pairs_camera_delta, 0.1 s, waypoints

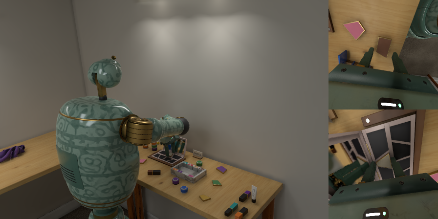R 38 268 1788, 10 94 34, -68 31 -66, 44. L -224 292 1703, 8 95 31, -72 27 -64, 53. Base. Camera 837, -7 -95 -31

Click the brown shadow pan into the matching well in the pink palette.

R: position x=-1 y=+0 z=+0 rotation rx=+0.0 ry=+0.0 rz=-0.1 | L: position x=+0 y=+1 z=+0 | base forward=+0 left=+0 turn_left=+0.0
